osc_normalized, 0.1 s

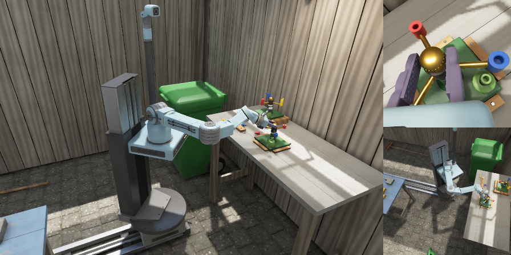R 734 151 129, 90 22 -38, 24 -97 -1, 34. Base. Camera 656 -1247 832, -26 84 -48, 96 30 0

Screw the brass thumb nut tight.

[0.003, -0.002, -0.001, -0.024, 0.091, 0.001, 0.07, 0.000, 0.000, 0.000]
